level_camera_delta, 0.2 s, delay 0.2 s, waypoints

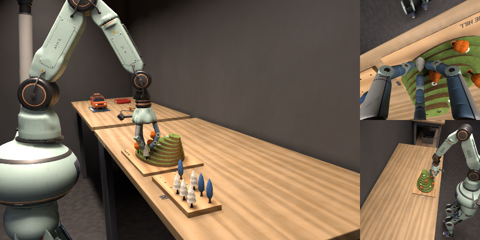R -146 325 1210, 0 100 0, 51 0 86, 27, tips 0 -21 147, 19 11 146, -18 11 146. Base. Camera 397, -1 19 98, 100 4 0

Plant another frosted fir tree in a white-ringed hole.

R540460440499514500501t500500500i500499500m500500500 B500500500
